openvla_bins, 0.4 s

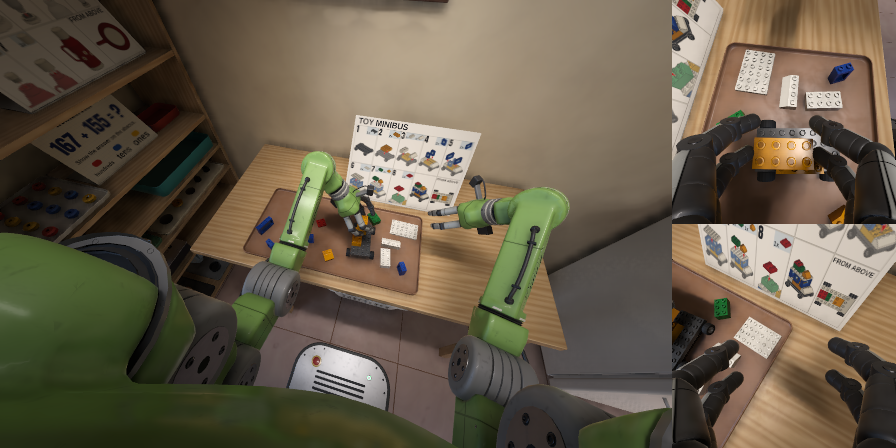R 334 -26 668, -16 1 99, 96 -23 16, 87, tips 18 -52 147, 18 51 147, -18 52 146, -18 -52 147. L 98 -8 732, 56 54 63, -16 82 -55, 47, tips 18 32 147, 18 -31 147, -18 -38 147, -18 38 147. Base. Head 15 56. Camera 710, 0 -56 -83

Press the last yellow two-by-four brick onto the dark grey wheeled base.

128 128 128 128 128 128 176 128 128 128 128 128 128 128 128 128 128 128 128 141 146 126 128 127 125 94 128 128 128 128 128 128 128 132 127 128 125 127 128 128 128 128 128
